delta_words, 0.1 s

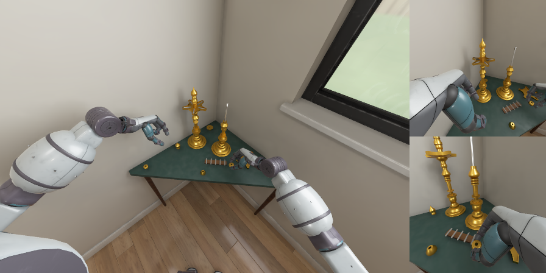R 162 729 445, -56 83 2, 2 -1 100, 12, tips 21 33 153, 24 75 155, 9 55 79. L -196 511 453, 47 88 -8, -18 1 -98, 26, tips 22 -26 153, 22 -90 155, 9 -55 92. Base. Head 6 48. Camera 804, 0 74 67, 100 0 0

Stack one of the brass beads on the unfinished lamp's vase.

R left 2 up 54 away 14 ccw 2 close 11t503517496i502484495m500500500 L down 1 tipaway 0 close 1t500500500i500500500m500500500 B500500500 E500500
